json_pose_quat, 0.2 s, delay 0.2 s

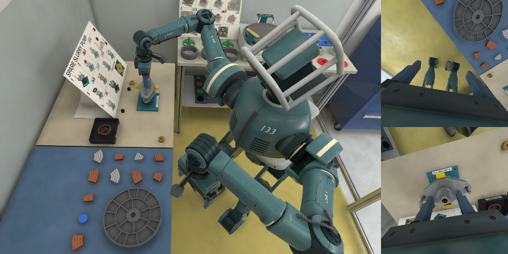R 235 -526 151, -1 0 -100, 58 81 0, 54. L 413 56 247, 0 0 -100, 0 -100 0, 110. Base. Camera 627 235 889, -42 -45 -79, -79 61 8
{"right": {"position": [0.235, -0.526, 0.151], "rotation": [0.003, -0.307, -0.952, 0.000], "gripper": 0.054}, "left": {"position": [0.413, 0.056, 0.247], "rotation": [0.000, 1.000, 0.001, 0.000], "gripper": 0.110}, "base": [0.000, 0.000, 0.000]}

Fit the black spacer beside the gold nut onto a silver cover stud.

{"right": {"position": [0.243, -0.552, 0.186], "rotation": [0.003, -0.207, -0.978, 0.000], "gripper": 0.030}}
